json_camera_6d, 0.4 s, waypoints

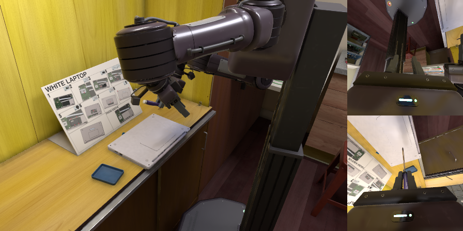R -53 -47 1041, -43 87 24, 62 48 -62, 12. L 32 -19 882, 58 58 58, -27 -53 80, 36. Base. Camera 1501, 5 -84 -54
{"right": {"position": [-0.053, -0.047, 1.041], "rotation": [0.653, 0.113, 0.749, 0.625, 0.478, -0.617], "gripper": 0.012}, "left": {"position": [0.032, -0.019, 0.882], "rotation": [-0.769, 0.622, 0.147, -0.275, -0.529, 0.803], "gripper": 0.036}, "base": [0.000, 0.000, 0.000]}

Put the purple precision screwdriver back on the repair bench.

{"right": {"position": [-0.054, -0.046, 1.041], "rotation": [0.644, 0.111, 0.757, 0.632, 0.479, -0.609], "gripper": 0.008}, "left": {"position": [0.031, -0.019, 0.881], "rotation": [-0.768, 0.621, 0.154, -0.270, -0.532, 0.802], "gripper": 0.036}, "base": [0.000, -0.002, -0.001]}
